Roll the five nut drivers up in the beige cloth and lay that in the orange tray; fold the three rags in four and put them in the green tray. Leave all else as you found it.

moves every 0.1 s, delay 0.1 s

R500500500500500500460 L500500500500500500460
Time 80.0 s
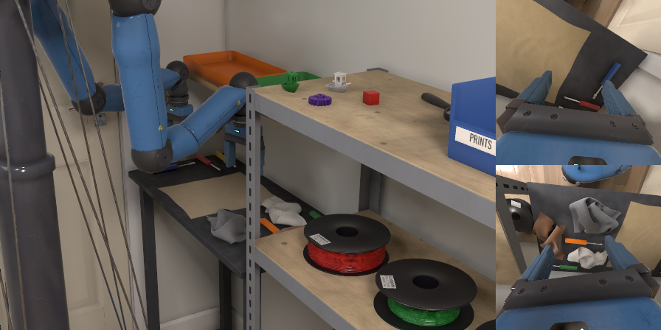C521 R495677693500600500429500571094e441644639 L442692790500600500429500571094e385638735

R500499500501500499460 L499498499501500499460
R500498501502500498460 L499496499502500498460
R501496501504500496460 L497494498504500496500
R502494502506500494467 L495491496506500494460
R502492503508500492500 L493487495508500492463
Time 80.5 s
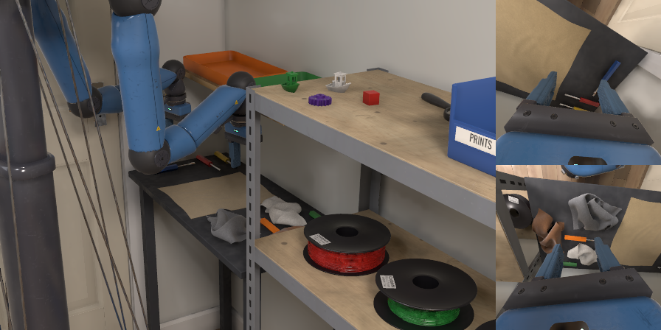C521 R495676694506600506429500571050e438644637 L441689789506600506429500571063e380640730

R502490504510500490500 L492484494510500490500
R503490504511500489500 L491483494511500489500
R503489504511500489500 L491482494511500489500
R503489504511500489500 L491482494511500489500
R504489505512500489500 L492482494511500489500
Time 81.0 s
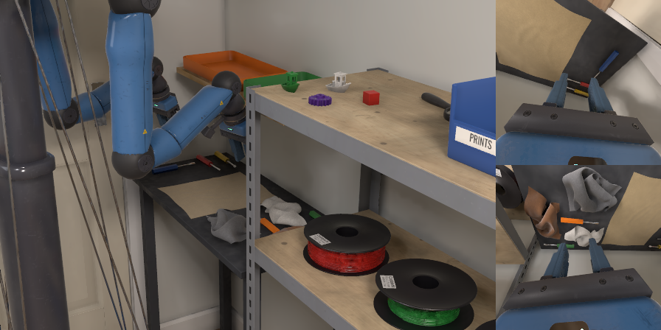C521 R497670696526593526429500571040e429644628 L436680785526593526429500571040e366644716

R504488505512500489500 L492482494511500489500
R503488504511500488500 L491481494512500489500
R502488504511500488500 L491481494512500489500
R503488504511500489500 L491481494511500489500
R503488503511500489500 L491481494511500489500
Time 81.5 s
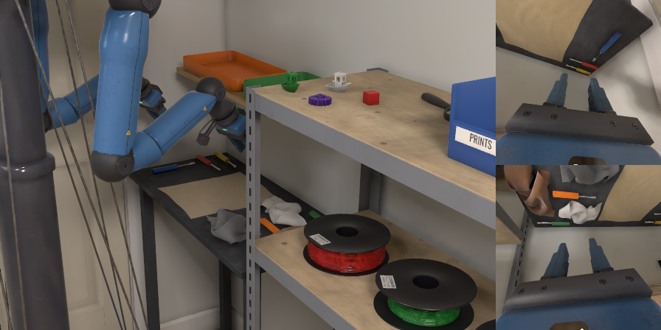C521 R499664699544578544429500571040e420641617 L432669782545578544430500571040e351643702

R503487503512500489500 L491480493511500489500
R503487504512500489500 L491480493511500489500
R502487504511500489500 L491481493511500489500
R501488503510500490500 L491482494510500490500
R501490502509500491500 L492484495509500491500
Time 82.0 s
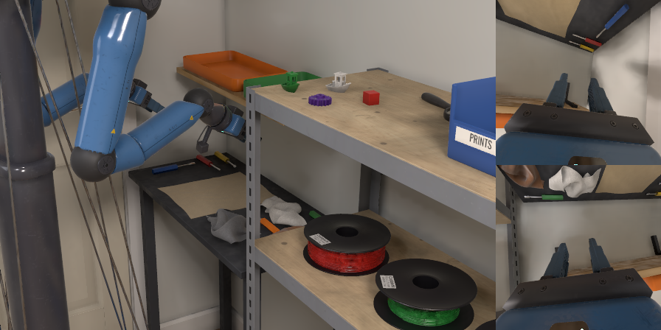C521 R500657700558556558429500571040e412637609 L426658778559557558430500571040e338638687

R501493502507500493500 L495488496507500493500
R501495502504500495500 L497492497505500495500
R501497501502500498500 L498496499
hold
hold
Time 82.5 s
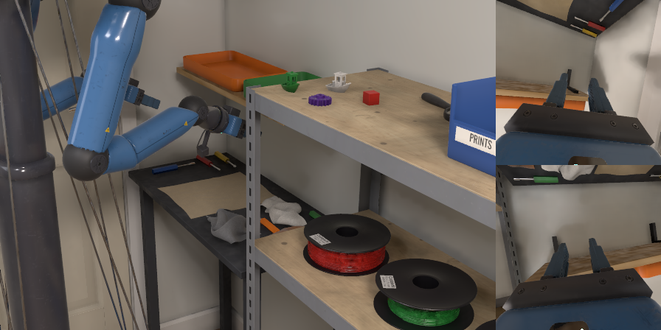C521 R501654701562547562429500571040e410635606 L424654777563547562430500571040e334635682

hold
R500502500 L500502500
R500507500e499507500 L500507499e499507500
R500514500e499515500 L500514499e499515500
R500520500e499519500 L500520500e499520500
R500524500e499519499 L500525501e499520500
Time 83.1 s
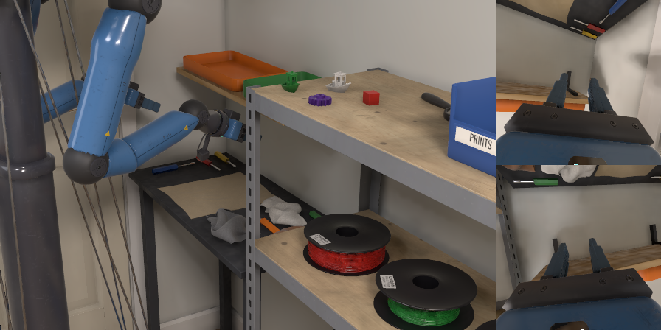C521 R501659701562547562429500571040e410641606 L425659777563547562430500571040e333641683

R500523500e499519499 L500523500e499520500
R500521500e499520500 L500520500e499520500
R500520500e500520500 L500520500e499520500
R500519500e500520500 L500519500e499520500
R500518500e500520500 L500518500e499520500
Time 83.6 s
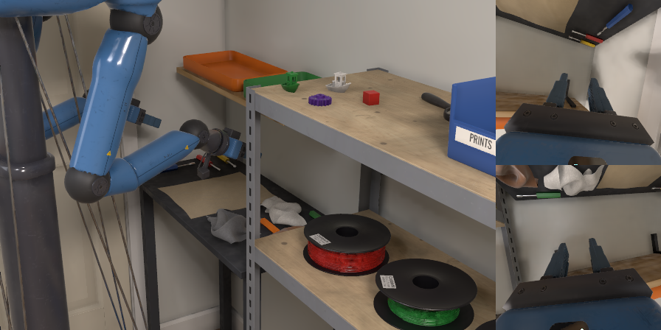C521 R501672701562547562429500571040e410652606 L425672777563547562429500571040e333652682

R500519500e500520500 L500520500e499520500
R500519500e500520500 L500519500e500520500
R500519500e500520500 L500518500e500520500
R500519500e500520500 L500519500e500520500
R500517500e500520500 L500518500e500520500
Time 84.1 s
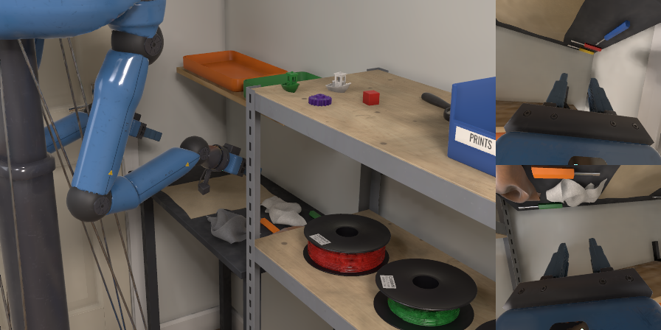C521 R501683701562547562429500571040e410663606 L425682777563547562430500571040e333663682

R500512500e500519500 L500512500e500519501
hold
hold
hold
hold
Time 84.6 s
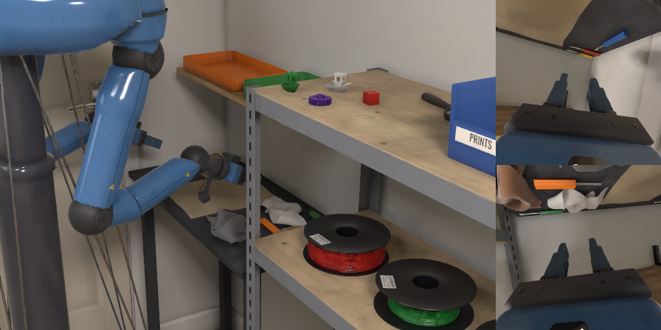C521 R501687701562547562429500571040e410668606 L425686777563547562429500571040e334668683

hold
B503502496
B510507486
B520513473
B529519461
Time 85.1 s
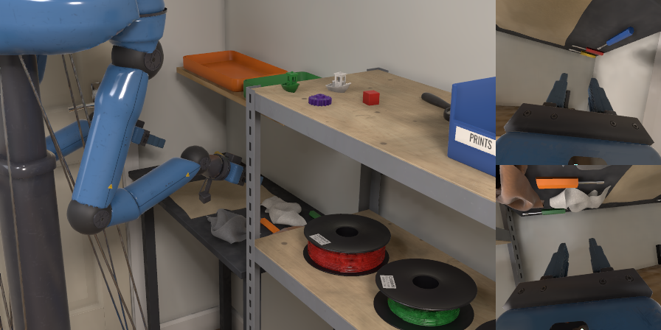C521 R503686700565547560433500574040e409668610 L431686779565547560433500574040e336668690

B535523452
B538524449
B536523451
B531520457
B523515467
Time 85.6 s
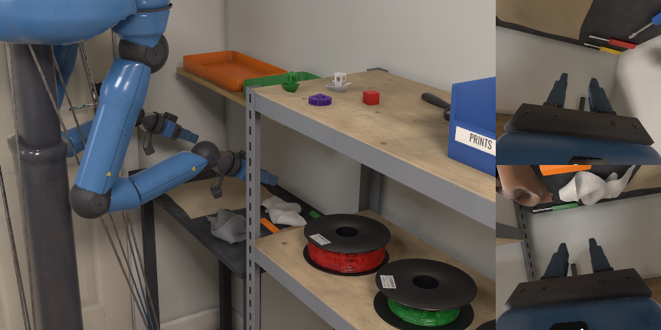C521 R515687702575548546447500585040e405668629 L458687793575548546447500585040e348668721

B513508481
hold
hold
hold
hold
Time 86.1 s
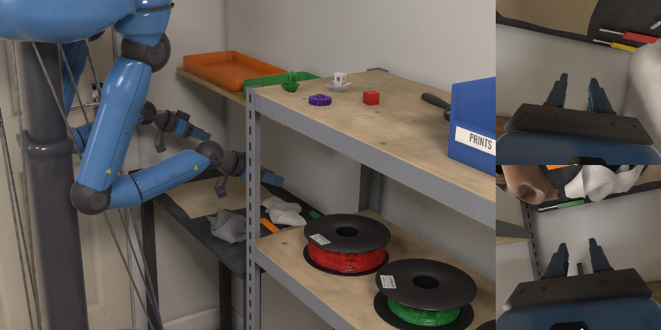C521 R517687700576547544450500587040e405668632 L463686793576547544450500587040e351668726

hold
hold
hold
hold
hold
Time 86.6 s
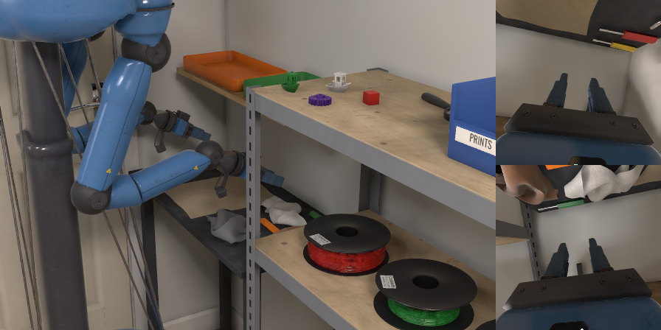C521 R517687701576547544450500587040e405668632 L463687794576547544450500587040e351668726

hold
R500501501498499500496 L500502502498499500497
R500503501497497501500 L500504504497497501500
R499505502494495501500 L499507507494495501500
R498508502491494501500 L498509509491494501500
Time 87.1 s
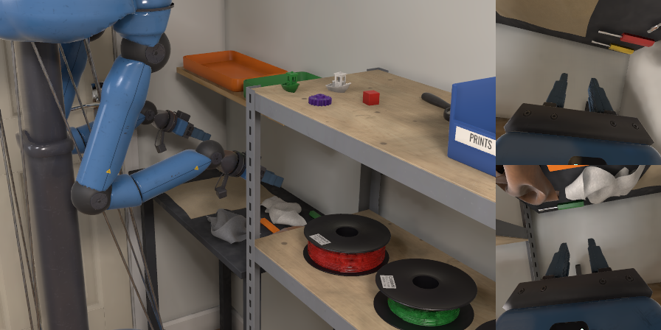C521 R517688701574550545446504584036e406668633 L463689795574550545446504584038e353669726

R498510502489492502500 L498512512489492502500
R498511502487491503500 L498514514487491503500
R498511503486490503500 L497515515487490503500
R498512503487490503500 L497514515487490502500
R498512502487490502500 L498514514486490502500
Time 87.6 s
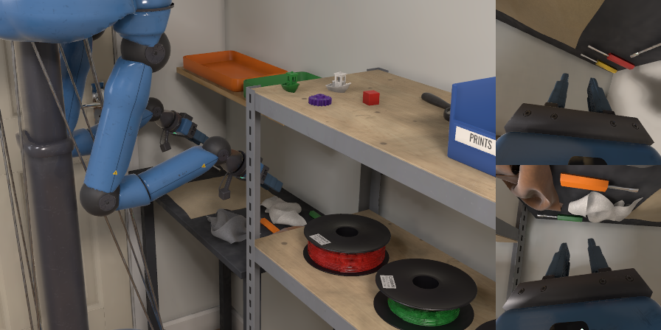C521 R516694702564564543432520571036e411671637 L462696803564564543432520571037e362672729

R497511501486490502500 L498515513486490503500
R497511502486490502500 L497514513486490503500
R498511502486491503500 L497514514486490503500
R498511502486491503500 L498515514487490503500
R498511501487490503500 L498514513487490503500
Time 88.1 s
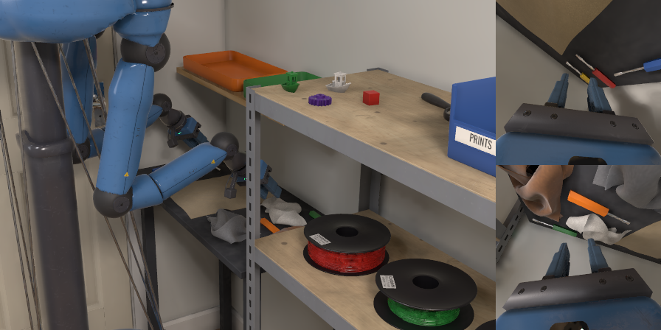C521 R514701703553577535419533549036e418674640 L460704810553577535419533549037e373675736

R498511501487489503500 L498513513487490502500
R498510502488489503500 L498512513488489502500
R497508502489489503500 L499510512489488503500
R497507501490488504500 L500507512490488504500
R498506501491487505500 L500505512490487505500
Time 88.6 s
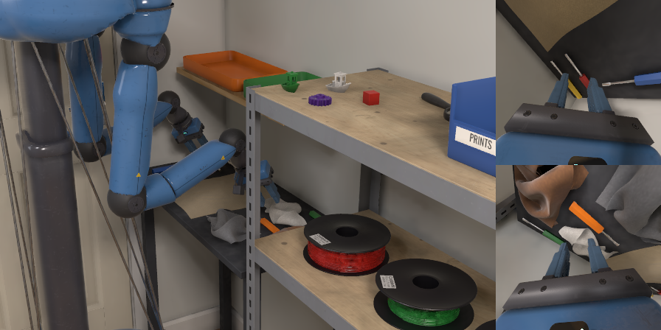C521 R513706704541587527409536522036e425675644 L460711817542587527410537522037e382677744

R498505502491487505500 L500504512491486505500
R498505502491487505500 L501504512492486504500
R498505501492487505500 L501504511492486504500
R498505501492487506500 L500503511492486505500
R498504501492486506500 L501503511492486505500
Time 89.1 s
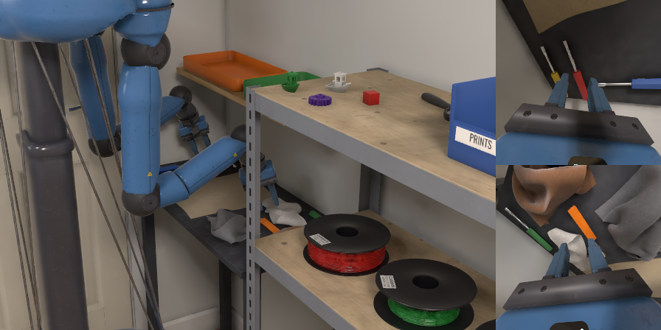C521 R512709705525595520404527493036e434677650 L460713824527594521405529491037e392676754

R498504501491486505500 L501503511492486505500
R497504501491487505500 L501503511492486505500
R497504501492487506500 L501503511492486504500
R498504501492487505500 L501503511492486504500
R499504501493488504500 L501502509492488504500
